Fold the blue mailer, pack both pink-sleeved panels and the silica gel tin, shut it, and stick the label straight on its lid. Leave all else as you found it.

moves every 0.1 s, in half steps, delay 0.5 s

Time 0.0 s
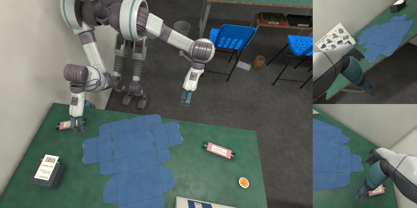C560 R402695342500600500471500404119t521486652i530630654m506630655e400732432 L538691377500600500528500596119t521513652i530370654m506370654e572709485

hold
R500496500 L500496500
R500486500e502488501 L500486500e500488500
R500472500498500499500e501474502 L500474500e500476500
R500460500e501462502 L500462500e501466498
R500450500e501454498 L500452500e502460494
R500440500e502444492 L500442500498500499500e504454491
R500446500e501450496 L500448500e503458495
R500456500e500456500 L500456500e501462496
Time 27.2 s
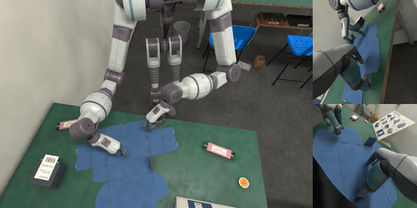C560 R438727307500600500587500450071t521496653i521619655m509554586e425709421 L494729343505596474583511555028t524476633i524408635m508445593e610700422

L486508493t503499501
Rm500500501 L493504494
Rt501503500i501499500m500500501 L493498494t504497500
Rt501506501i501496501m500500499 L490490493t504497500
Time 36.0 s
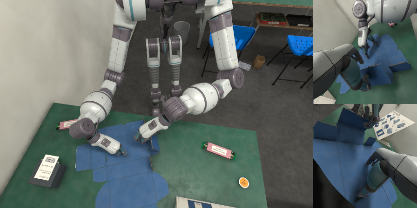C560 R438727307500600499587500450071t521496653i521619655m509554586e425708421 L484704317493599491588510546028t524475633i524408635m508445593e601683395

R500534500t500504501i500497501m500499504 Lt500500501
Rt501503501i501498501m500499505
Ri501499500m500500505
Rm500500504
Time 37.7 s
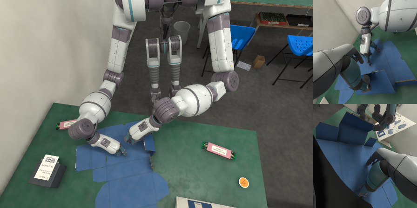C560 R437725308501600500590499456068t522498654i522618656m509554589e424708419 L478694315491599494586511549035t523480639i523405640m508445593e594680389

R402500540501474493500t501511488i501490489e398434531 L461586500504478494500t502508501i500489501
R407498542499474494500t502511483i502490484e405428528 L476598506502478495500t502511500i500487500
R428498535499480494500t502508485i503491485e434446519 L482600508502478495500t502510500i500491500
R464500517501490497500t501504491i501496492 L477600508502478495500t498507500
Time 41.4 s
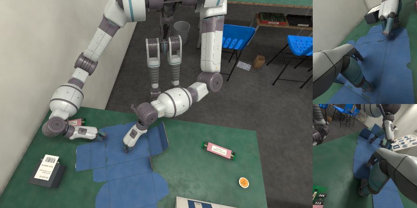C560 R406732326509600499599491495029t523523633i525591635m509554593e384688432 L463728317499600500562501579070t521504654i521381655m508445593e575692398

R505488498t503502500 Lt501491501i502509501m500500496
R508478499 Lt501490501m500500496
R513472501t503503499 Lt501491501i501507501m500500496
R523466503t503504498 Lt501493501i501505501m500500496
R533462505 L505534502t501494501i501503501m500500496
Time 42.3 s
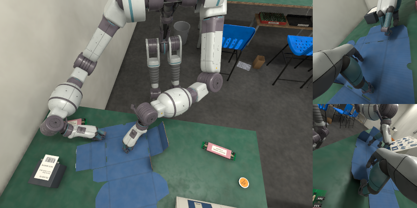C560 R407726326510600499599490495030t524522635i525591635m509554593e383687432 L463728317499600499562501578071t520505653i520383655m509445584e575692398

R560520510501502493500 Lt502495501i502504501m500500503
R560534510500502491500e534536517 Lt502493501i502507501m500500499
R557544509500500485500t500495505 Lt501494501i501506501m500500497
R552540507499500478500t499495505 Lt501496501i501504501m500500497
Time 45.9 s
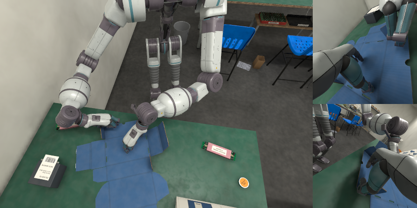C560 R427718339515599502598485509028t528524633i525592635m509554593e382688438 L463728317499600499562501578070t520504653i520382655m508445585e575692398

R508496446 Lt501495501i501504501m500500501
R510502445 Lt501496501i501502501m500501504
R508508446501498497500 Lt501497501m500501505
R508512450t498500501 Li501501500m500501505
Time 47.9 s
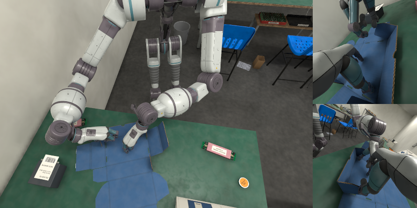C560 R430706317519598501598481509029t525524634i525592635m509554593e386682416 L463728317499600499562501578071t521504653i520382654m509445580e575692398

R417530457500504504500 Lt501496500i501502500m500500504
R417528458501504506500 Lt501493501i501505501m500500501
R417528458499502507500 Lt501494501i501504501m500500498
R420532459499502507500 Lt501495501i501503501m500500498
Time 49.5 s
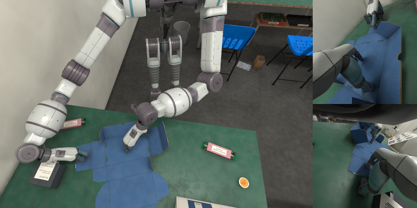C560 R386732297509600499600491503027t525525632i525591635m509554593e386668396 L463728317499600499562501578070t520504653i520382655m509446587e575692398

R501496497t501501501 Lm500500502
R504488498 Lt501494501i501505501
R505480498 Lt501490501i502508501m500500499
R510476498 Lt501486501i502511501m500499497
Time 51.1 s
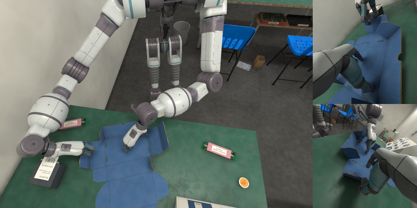C560 R401714300509600500600491504026t524527631i525592635m509554593e382670403 L463728317500600500562501578069t520503653i520381654m509445581e575692398

R495564494
R515548500
R531526506 Lt501498501i501500501m500500501
R540504506e494514525 Lm500500502
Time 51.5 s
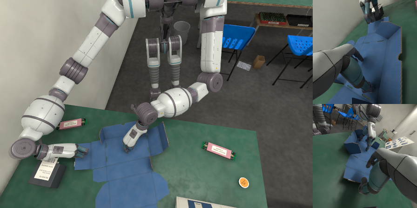C560 R390717298511599500599489503026t525527632i525592635m509554593e383667399 L463728317499600499562501578069t521503653i520382655m509446585e575692398

R540484506
R537476505 Li501500500m500500502
R537474505501502497500 Lt501495500i501503500
R535476504 Lt501492501i501507501m500500497
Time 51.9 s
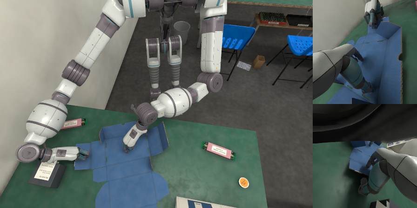C560 R390729298511599500599489503027t524525633i525592635m509554593e386669397 L463728317499600499562501578070t521504653i521382654m509446587e575692398

R529476502502504499500 Lt501490501i501508501
R527478501 Lt501493501i501506501m500500496
R522476501 Lt501495501i501504501m500500496
R521472502499504498500 Lt501496501i501503501
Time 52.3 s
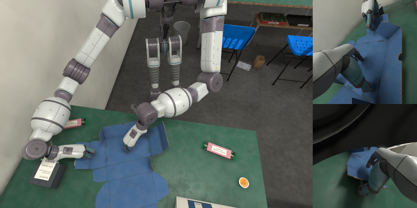C560 R399724300510600500599490503028t524525633i524592635m509554593e384671402 L463728317499600499562501578069t521504654i520382655m508446590e575692398

R522464501 Lt501497501i501502501m500499499
R527458501502504499500 Li501501500m500500502
R541456503502504499500 Lt501498500i501500500m500500503
R555462506502504499500 Lt501495501i501503501
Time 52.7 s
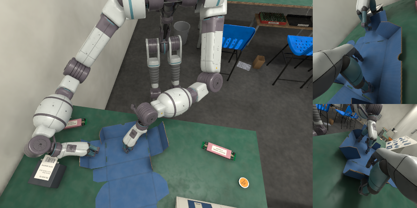C560 R405718301510600500600490501028t524525633i525592635m509554593e383672405 L463728317499600499562501578069t520504653i520382655m509446586e575692398

R566470510502504499500 Lt501496501i501502501
R570478510 Lt501497501
R574492513501502497500t500501499 Lt501496500
R571500512501504497500 Lt501493501i501506501m500500499
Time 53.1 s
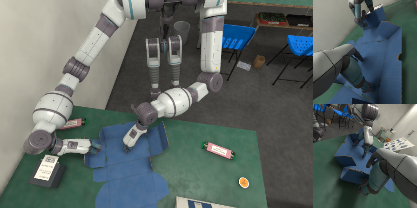C560 R411709302510600499599490498028t524525633i525592635m509554593e382672407 L463728317499600499562501578069t520504653i520382655m508446585e575692398

R545502506 Lt501490501i502508501m500500496
R514502498t501500500 Lt501491501i501507501
Lt501493501i501505501m500500496
Lt501495501i501504501m500499498
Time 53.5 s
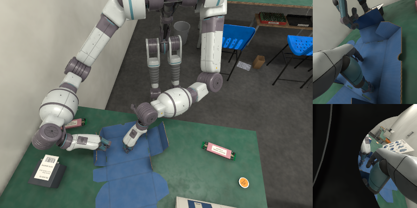C560 R425702305509600499599491496028t524524634i524592635m508555593e383674408 L463728317499600499562501578069t520503654i520382655m508446586e575692398

R495502494 Lt501497501i501502501m500499500
R478480479 Li501501500m500500503
R457454464 Lt501498500m500501504
R449444451497500499500 Lt501496501i501503501m500501504
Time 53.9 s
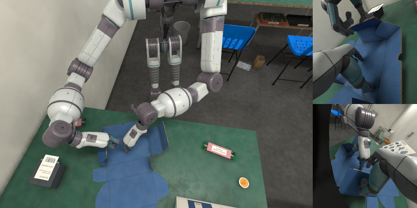C560 R433701306510600499599490494028t524525633i524592635m509554593e385677409 L463728317499600499562501578069t520504653i520382655m509446583e575692398

R449454442496502502500 Lt501495501i501504501m500500501
R456478428490508502500 Lt501496501i501503501m500499499
R464498415481512502500 Lt501495501
R469514408476514504500 Lt501493501i501505501m500500498
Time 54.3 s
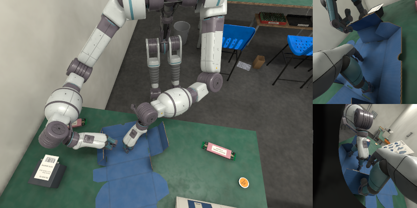C560 R430698304510599499599490494028t525525633i524592635m509554593e384676408 L463728317499600499562501578069t520503653i520382655m509445583e575692398

R471520408474514505500 Lm500500497
R475544421477512504500 Li501506501m500500496
R480568441484510503500
R487590466490506502500 Lm500499498
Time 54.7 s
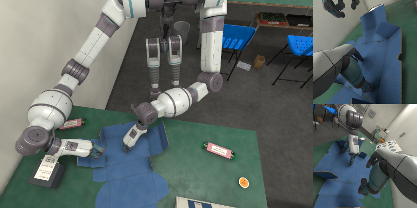C560 R420689291510599494599489491028t525525633i524592635m509554593e384669399 L463728317499600499562501578069t520504653i520382655m508445585e575692398

R489600485
R494604496
R497600499 Lt501494501i501505501
R501592497
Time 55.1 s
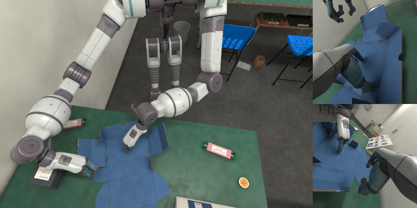C560 R415695273507597478598489484028t525525633i524592635m509554593e389668393 L463728317499600499562501578069t520503653i520382655m508445581e575692398

R505586498 Li501504501m500501501
R506568499
R507548501
R511524500
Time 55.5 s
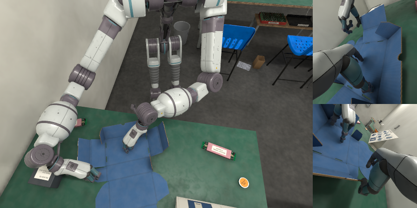C560 R413715270506597475598489483028t525525633i524592635m509554593e393673393 L463728317499600499562501578070t520504653i520382655m508444580e575692398

R515514500t500500501 Lt501493501i502505501
R521514502
R520512500 Lm500499499
R511510500
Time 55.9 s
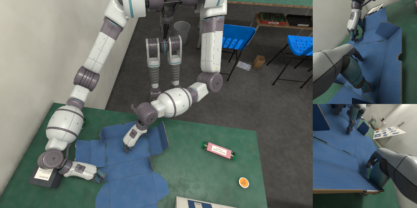C560 R414731271506596474598489483028t524525633i524592635m509554593e398678394 L463728317499600499562501578069t520504653i520382655m509445581e575692398

R505506498
R503498497t503501500 Lt501494501m500500501
R505490498 Li501504501
R510480498t503501499 Lt501495501
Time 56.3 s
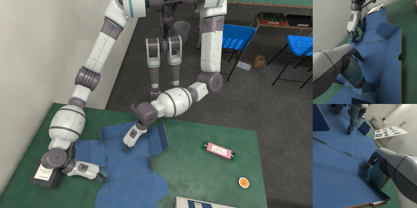C560 R417731271505596474598491483028t522524633i525592635m509554593e398679395 L463728317499600499562501578069t520503653i520382655m509445581e575692398

R513474499 Lm500501501
R522468501t503503498 Lt501494501m500501501
R532464503 Lt501493501i501505501
R543468507t504504497 Lt502492501i502505501m500500499
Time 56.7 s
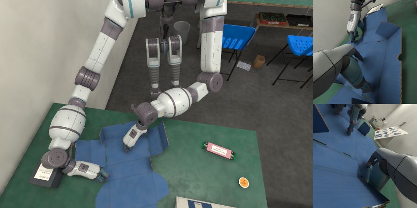C560 R417730271505596474598490483029t523524634i525592635m509554593e398679395 L463728317499600499562501579070t520504653i520382655m508444580e575692398

R552478507t504505497 Lm500499498
R556490507t505505497
R561502508t506503499
R563522509502502495500 Lt502495501i502505501
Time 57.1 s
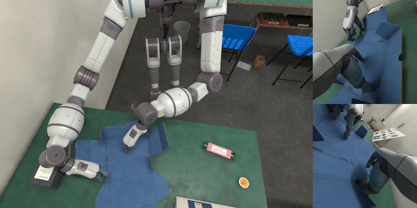C560 R420722272505596474598490483030t523522635i525592635m509554593e396678396 L463728317499600499562501578070t520504653i520383655m508445582e575692398

R561538510500502491500t505498504 Lt501496501i501504501m500500502
R555552510498500486500t503495506 Lt501498500i501503500m500501503
R549544506496500477500t501495504 Li501502500m500501505
R542538505495500474500t499497502 Lm500501504
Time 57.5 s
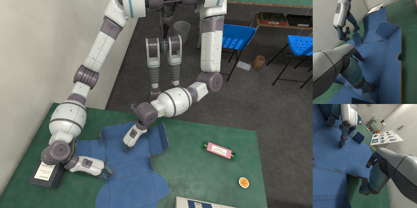C560 R430715274504596474598491483024t524529629i525592635m509554593e396679397 L463728317500600499562501579070t520503653i520381655m508444580e575692398

R536546506496500476500t499498501 Lt501498501m500500504
R521536503498500486500t498499501 Li501500501m500500503
R508516499t498499500 Lm500500503
Li501500500m500500503
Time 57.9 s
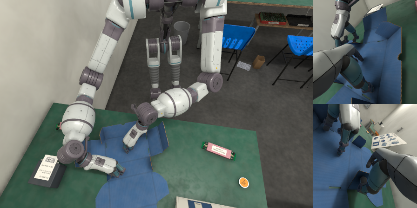C560 R442722276513595473597482483027t528526633i524592635m509554593e401686401 L463728317499600499562501578070t521504653i520382655m508445583e575692398

Rt498499500 Lt501498500i501501500
R498508495500500500500t498500500 Lt501494501i501505501m501500500
R485496482501500508500 Lt501492501i501507501m500500496
R473482469503498516500 Lt501494501i501505501
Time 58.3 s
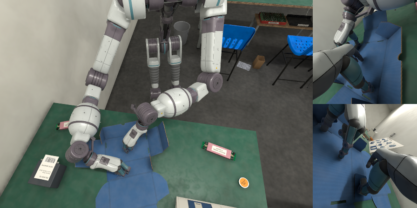C560 R448727277524593471594471483028t526524634i524592635m509554593e405691403 L463728317499600499562501578069t521504653i520382655m508445587e575692398

R466478465507494516500 Lt501496501i501503501m500500496
R470490472511490515500 Lt501496501i501502501
R475498478516484510500 Lt501497500i501501500m501500500
R481502482519478507500 Lt501496500i501502500m500500502
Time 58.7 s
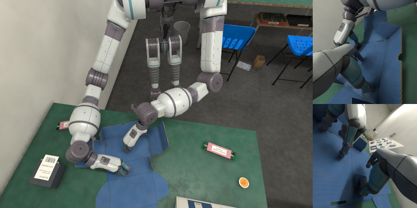C560 R447726277521593471595473483028t524524633i524592635m509554593e405690402 L463728317499600499562501578069t520503653i520382655m509446588e575692398

R484506483520476506500t500501500 Lt501493501i501506501m499500500
R484510483520476506500 Lt501494501i501505501m499500498
R484510479520476506500 Lt501495501i501503501
R488508474518480505500 Lt501496501i501502501m500500499
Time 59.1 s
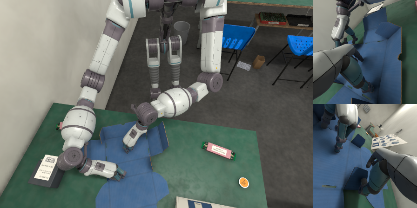C560 R440723271513597479598485489028t524524633i524592635m509554593e404681391 L463728317499600499562501578069t521503653i520382655m509446584e575692398

R501506462511488504500 Lt501497501i501501501m500500502
R511510456 Lt501498501i501500500m500500503
R529512472 Lm500500504
R540514491 Lt501495501i501503500
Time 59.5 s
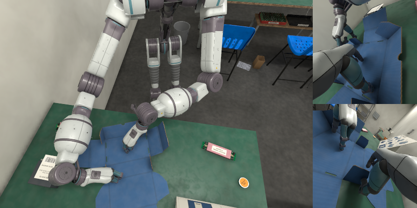C560 R437724270512599493599488503028t524525633i524592635m509554593e409672379 L463728317499600499562501578070t520504653i520382655m508445584e575692398

R526514504 Lt500493501i501505501m500500498
R508506507 Lt501494501i501505501m500500496
R496502511 Lt501495501i501504501
R495496513499500498500 Lt501496501i501503501
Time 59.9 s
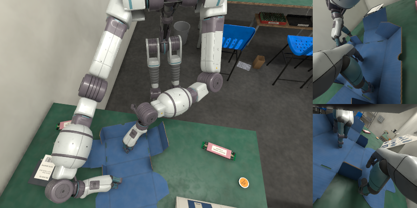C560 R439725263511599501599489510027t524525633i524592635m509554593e421657362 L463728317499600499562501578070t521504653i520382655m508446586e575692398

R494490516498500496500
R495486518498500495500 Lm500500501
R493482519497500493500 Lt501493501i502505501
R493480519497502493500t502499500 Lt501489501i502509501m500499498
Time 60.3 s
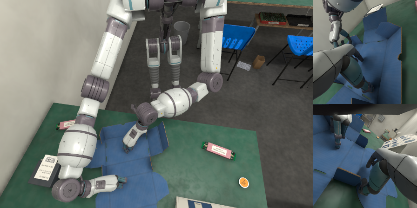C560 R443725264510599500599490510027t524525633i524592635m509554593e421661364 L463728317499600499562501578069t520504653i520382655m508446584e575692398

R492478521497502493500 Lt501488501i502510501
R494478525497502493500t504499500 Lm501500496
R488478532494502492500 Lt501490501i501507501m501500497
R488480541493502490500t505500500 Lt501493501i501505501
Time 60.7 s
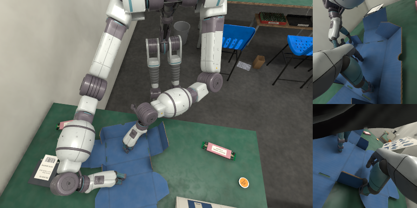C560 R442721269513599498599487511027t522525633i524592635m509554593e414667372 L463728317499600499562501578069t521504654i520382655m508446584e575692398

R487486548494504492500t506499500 Lt501494501i501503501m500499500
R486490550494504492500t507499500e455530566 Lt501496501i501502501m500500502
R485498553494504492500 Lt501497501m500501504
R483508554493504494500t507499501 Li501501500m500501505
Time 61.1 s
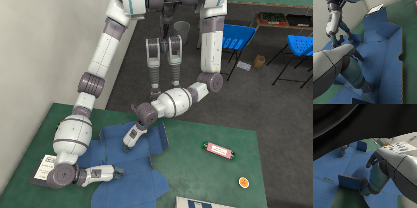C560 R441716273517598494598484511028t521525633i524592635m509554593e410670377 L463728317499600499562501578070t521504653i521382655m509445581e575692398

R486516550493504494500 Lm499501505
R487520543494502496500 Lt501494501i501504501
R492522530 Lt501495501i501504501m500499500
R495520513498502496500t502499501 Lt501496501i501503501m500499499
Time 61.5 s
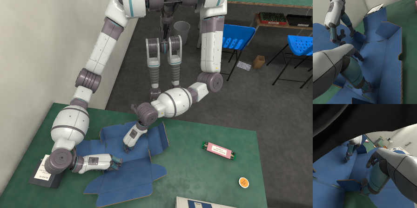C560 R438711284521597487597480511028t524525633i524592635m509554593e399678393 L463728317499600499562501578070t521503653i521382655m509445581e575692398

R497518503t501499501
Lt501494501i501505501m500500499
Rt500498501 Lt501493501i501507501m500500497
Lt501492501i501508501m500500496
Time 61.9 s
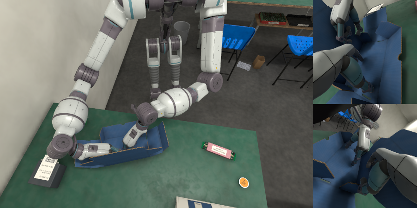C560 R436712294522596482597480511028t527525633i524592635m509554593e393682405 L463728317499600500562501578069t520503654i520382655m508446586e575692398

L503530501
Rt500497501 L501500508501506497500t501495501i501505502m500500501e515496495
L501466517502514499500t501500500i501500501m500500507e522484486
L498434519500518500500t501508499i501494500
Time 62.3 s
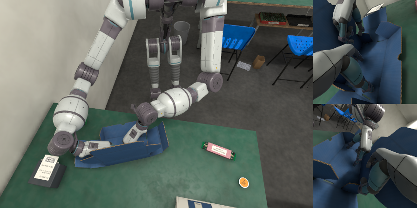C560 R436712295522596481597480510027t526526633i524592635m509554593e392683406 L463728317499600500562501578069t520503654i520382655m509445584e575692398

Rt499496502 L498418519500518500500i500492499m500499508
L507424525502520499500m500500506
Rt499497502 L520428530502520499500m500501504
Rt499497502 L536438536503520501500t500501500
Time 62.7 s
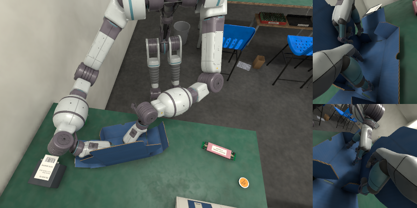C560 R436712295521596481598480510027t526526632i524592635m509554593e392683407 L464726319500600500564500576063t521498654i521385656m509445582e576692397

L549448539503520501500
Rt499497502 L557454542504518498500
L553458540504516498500e559482500
L533474525504512498500
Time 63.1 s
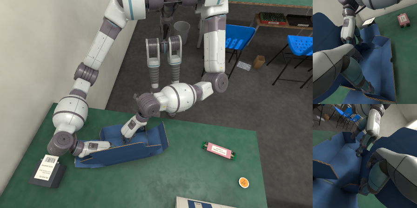C560 R436712295521596481598480510028t525525633i524592635m509554593e392683406 L464709324500600499575501567074t521507653i521379655m509445592e580687392

hold
Rt500497502
hold
hold
